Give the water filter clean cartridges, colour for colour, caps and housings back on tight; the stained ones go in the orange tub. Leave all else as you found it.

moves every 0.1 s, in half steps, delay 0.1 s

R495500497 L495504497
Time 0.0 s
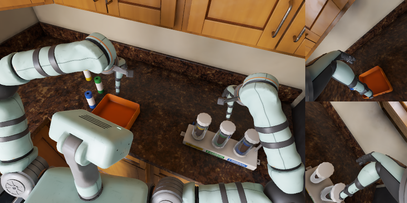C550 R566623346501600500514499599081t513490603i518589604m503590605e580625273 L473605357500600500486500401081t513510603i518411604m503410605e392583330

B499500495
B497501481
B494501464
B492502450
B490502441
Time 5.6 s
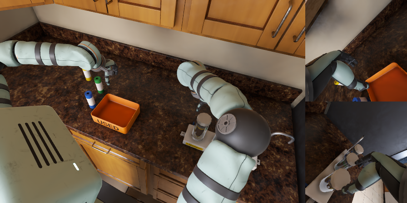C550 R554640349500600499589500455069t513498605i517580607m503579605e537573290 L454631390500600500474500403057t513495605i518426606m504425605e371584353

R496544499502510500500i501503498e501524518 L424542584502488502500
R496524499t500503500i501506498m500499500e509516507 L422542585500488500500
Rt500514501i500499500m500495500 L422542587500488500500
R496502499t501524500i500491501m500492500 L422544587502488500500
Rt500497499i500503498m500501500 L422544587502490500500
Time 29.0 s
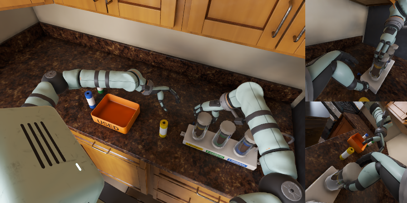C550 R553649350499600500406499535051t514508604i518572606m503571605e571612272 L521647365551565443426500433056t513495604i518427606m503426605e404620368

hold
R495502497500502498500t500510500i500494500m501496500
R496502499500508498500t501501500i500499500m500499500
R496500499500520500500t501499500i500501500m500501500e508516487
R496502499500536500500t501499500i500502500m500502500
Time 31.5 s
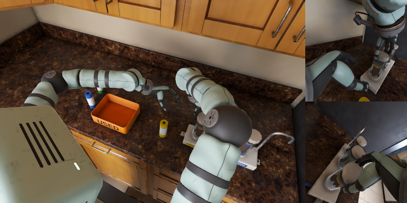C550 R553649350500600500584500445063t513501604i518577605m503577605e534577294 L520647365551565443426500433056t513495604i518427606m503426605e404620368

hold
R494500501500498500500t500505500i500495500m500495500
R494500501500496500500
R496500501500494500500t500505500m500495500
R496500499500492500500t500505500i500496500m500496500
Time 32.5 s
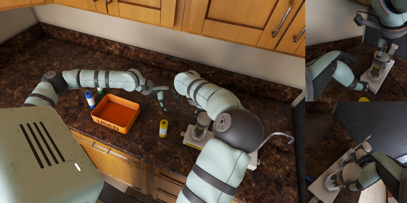C550 R553649350500600499598500480050t513508605i518571605m503571605e543575286 L520647365551564443426500433056t513495604i518427606m503426605e404620368

R496502499500382502500t500524496i500484498m501491499
R496502499502382502500t500521497i500486499m501492499
R496502499500382502500t499516498i499489499m500494499e591554405
R496502499500384500500t500513499i499492500m500495500
R494502499500386502500t499510499i499493500m500496500
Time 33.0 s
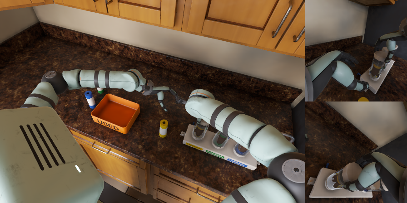C550 R553649350500600499570501572050t513508605i518571605m503571605e562582269 L521647365551565443426500433056t513495604i518427606m503426605e404620367

R495502497500388502500t500508500i500495500m501497500
R498502498500390502500t500509500i500493500m501496500e537568464
R498502498500390502500t500514499i500490499m501494499
R496502499500388502500t500520498i500486499m501492499
R496502499501384504500t500525496i499483498m500491498
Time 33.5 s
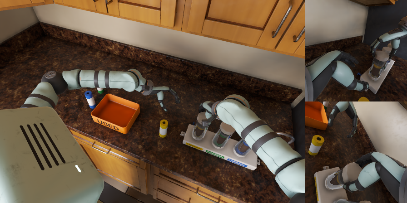C550 R553649350502600499471501596051t513507605i518571605m503571605e573597258 L520647365551565443426500433056t513495604i518427606m503426605e403620368

R496500499499380504500t500524496i499485498
R496500499499396504500t500522497m500492499e480568580
R494502499500440502500t500520497i499487499
Rt499518498i499488499m501493499
Rt498517498i499489499m501494499
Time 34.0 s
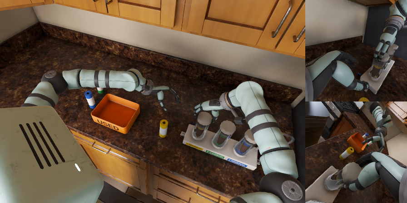C550 R553649350500600501407500536050t514508605i518571605m503570605e571611272 L521647365551565443426500433056t513495604i518427606m503426605e404620367

Rt498516498i500490499
Rm501495499
Rt499516498
Rt500515498
Ri499491500
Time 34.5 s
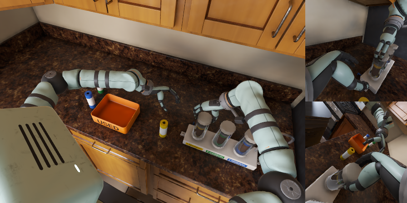C550 R553649350500600500406500535051t512507604i519570605m503570605e571611273 L520647365551565443426500433056t513495604i518427606m503426605e404620367

R493502497t500515499i499492500
Rt500514499m500496500
R496502499i499493499
Rt500513500
R496502499500502500500t500506500i500497500m500498500
R496502499500508500500t500499500i500500501m500500499e505518493
R496502499500524500500i500501501m500501500e511522480
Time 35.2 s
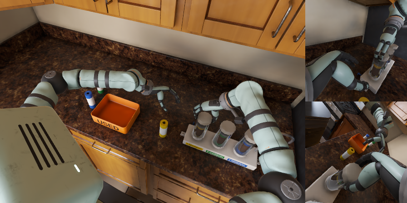C550 R553649350500600500407500536052t512506604i518571605m503570605e571611272 L520647365551565443426500433056t513495604i518427606m503426605e403620367

R496502499500544500500t500499500i500502500m500502500
R498500498498572500500t501498500i500502500m500503500
R495502497498600500500t501497500i500504500m500504500
R496500499500612498500t501497500i500504500m500505500
R496500499502616498500
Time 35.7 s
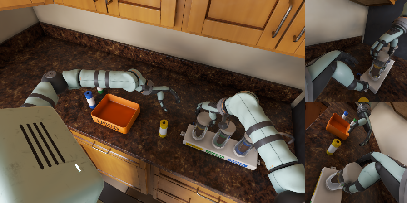C550 R553649349500600499448501585059t512503604i518574606m503574605e575610262 L520647365551565443426500433056t513495604i518427606m503426605e403620367

R494500501502616500500
R494500501500616500500i499501499
R496500501500618500500
R496500503500618498500
R496500503500618498500
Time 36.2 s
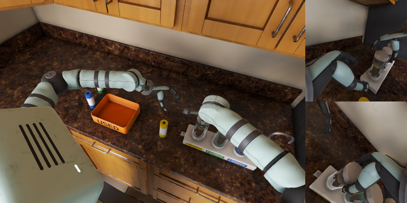C550 R553649350499600500552501585063t512501604i518577605m503577605e572598262 L520647365551565443426500433056t513495604i518427606m503426605e403620367

R496500501499618496500e443450575
R498500498497618496500
R498496498498618498500
R496498499498614498500e420470571
R493502497496610499500e391460571
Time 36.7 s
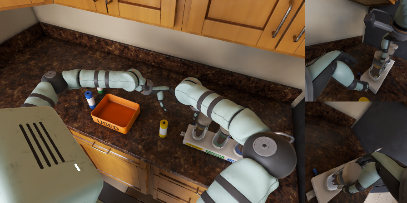C550 R553649350499600500600501491063t512501604i517577605m503577605e554585283 L520647365551565443426500433056t513495604i518427606m503426605e404620367

R494498499498584498500e397464554
R494490503502540498500
hold
hold
hold
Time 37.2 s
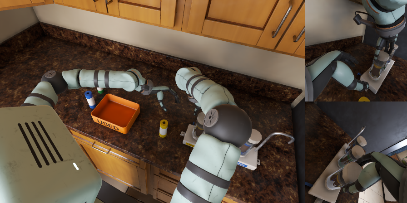C550 R553649350500600500584500445063t512501604i517577605m503577605e534577294 L520647365551565443426500433056t513495604i518427606m503426605e404620367

hold
hold
R496500501
hold
hold
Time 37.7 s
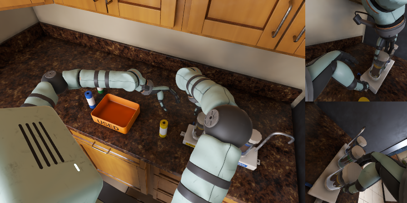C550 R553649350500600500584500445063t512501604i517577605m503577605e534577295 L520647365551565443426500433056t513495604i518427606m503426605e404620367

hold
R496498499502498500500t500506500i500494500m500495500
R496498499502496500500
R496500499500494500500t500506500i500494500m500495500
R498500500500490500500t500505500i500495500m500495500
R498500500500476500500t500500501i500499500m500495500
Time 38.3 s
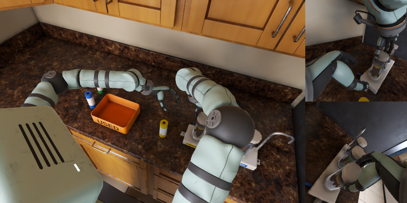C550 R553649350500600500586500449054t513505604i517572605m503572605e535576293 L520647365551565443426500433056t513495604i518427606m503426605e404620367

R496500499500456500500t500510500i500494500m500498500
R496502499500428500500t501521498i500488499m501496499
R496502499500404500500t501529495i500483498m501493498
R496502499500394500500i500483498
R496502499500390500500t501528495i500481498m500491499
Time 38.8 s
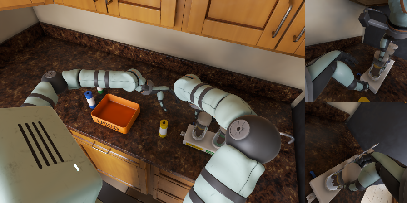C550 R553649350500600500600500499051t513507605i518571605m503571605e545575285 L520647365551564443426500433056t513495604i518427606m503426605e404620367

R496502499500390502500
R496502499500390502500e582550411
R496502499500390502500
R495502497500390502500
R497502496500390502500
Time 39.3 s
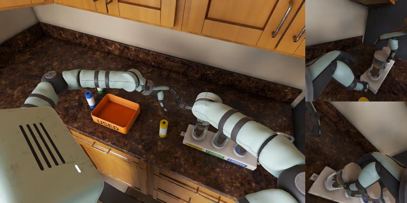C550 R553648350500600499542501591050t513508605i518571605m503571605e568587261 L520647365551565443426500433056t513495604i518427606m503426605e404620367

R497502496500390502500t501526495i499482497
R497502496500392502500
R498500498500390502500
R498498498500390502500t501525496i499482498
R496496499501390504500t500524496i499483498
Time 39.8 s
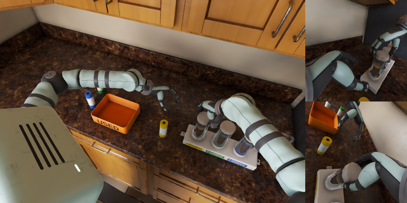C550 R553648350501600499443501582050t513508605i518571605m503571605e573602262 L520647365551565443426500433056t513495604i518427606m503426605e403620367

R496494499501390504500t500523496m501491498e481566586
R495494497500396502500e469572592
R495496497500434500500m501492498
hold
R493500497498496500500
